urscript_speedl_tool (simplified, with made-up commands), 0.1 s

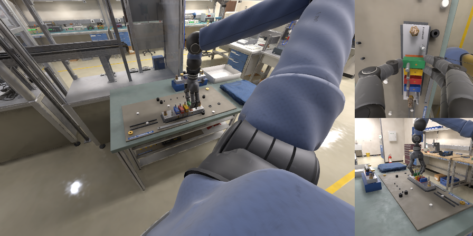R 87 496 657, 0 100 0, 37 0 -93, 49, tips 0 -37 176, 15 34 178, -15 35 178. Base. Head -48 44. Camera 586, 0 70 72, 100 0 0

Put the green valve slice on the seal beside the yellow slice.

speedl(in_tool([0.009, 0.004, 0.030, -0.01, 0.00, 0.09]), a=5)
rq_move(198)
set_thumb([0.000, 0.000, 0.000])
set_index([0.000, 0.000, 0.000])
set_middle([0.000, 0.000, 0.000])
set_base([0.000, 0.000, 0.00])
set_head([0.00, 0.00])
